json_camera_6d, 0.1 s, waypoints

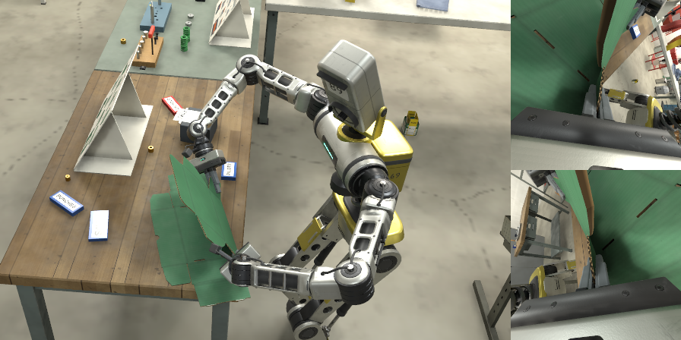R -127 66 1937, 31 94 -15, -87 35 35, 2. L -52 247 1732, -11 -7 99, 73 -68 3, 2. Base. Camera 2199, 7 -76 -65
{"right": {"position": [-0.127, 0.066, 1.937], "rotation": [-0.379, -0.022, -0.925, -0.871, 0.347, 0.349], "gripper": 0.002}, "left": {"position": [-0.052, 0.247, 1.732], "rotation": [-0.671, -0.730, -0.126, 0.733, -0.679, 0.030], "gripper": 0.002}, "base": [0.000, 0.000, 0.000]}

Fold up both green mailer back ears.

{"right": {"position": [-0.120, 0.064, 1.938], "rotation": [-0.136, -0.168, -0.976, -0.972, 0.214, 0.098], "gripper": 0.000}, "left": {"position": [-0.045, 0.245, 1.732], "rotation": [-0.431, -0.888, -0.162, 0.872, -0.456, 0.180], "gripper": 0.000}, "base": [0.000, 0.000, 0.000]}
